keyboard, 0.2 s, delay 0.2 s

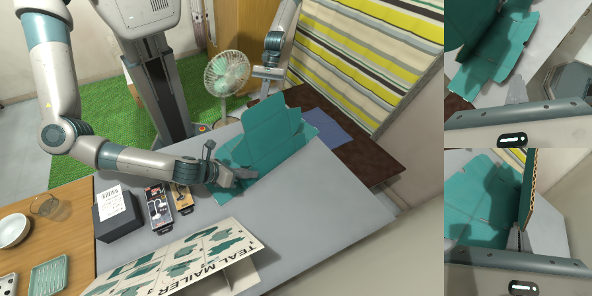R 76 624 350, 80 55 25, 53 -44 -72, 2. L 139 601 670, -19 83 -53, -94 1 34, 0. Base. Camera 661, -5 80 60, 100 6 0

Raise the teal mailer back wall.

R> d3 r1 s5 i6 j5 x2 L> a30 f13 s26 k1 q5 j1
